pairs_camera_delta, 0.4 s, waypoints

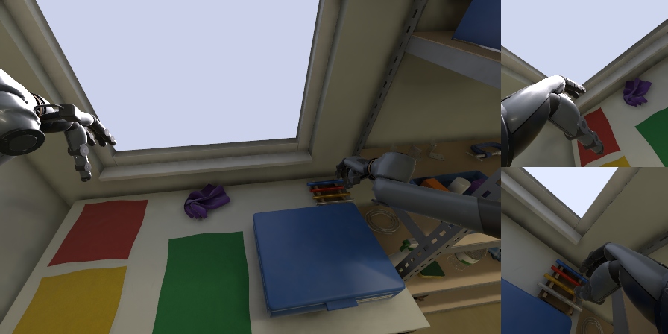R 328 47 750, -2 63 77, -14 -77 62, 29, tips 17 24 123, 26 69 124, 6 70 124, -15 70 121. L -339 -23 470, 0 74 67, 14 66 -74, 96, tips 17 13 122, 29 -106 123, 6 -107 125, -18 -107 121. Base. Head -8 42. Camera 1495, 0 -74 -67

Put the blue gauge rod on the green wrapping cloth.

R: position x=-3 y=-12 z=+44 rotation rx=-2.8 ry=+0.9 rz=+0.2 grip=-8 thumb thumb_x=+0 thumb_y=+7 thumb_z=-1 index index_x=+0 index_y=-4 index_z=+0 middle middle_x=+0 middle_y=-3 middle_z=+0 ring ring_x=+0 ring_y=-3 ring_z=+0 | L: position x=+0 y=+0 z=+2 rotation rx=-0.1 ry=+0.0 rz=+0.0 | base forward=+0 left=+0 turn_left=+0.0
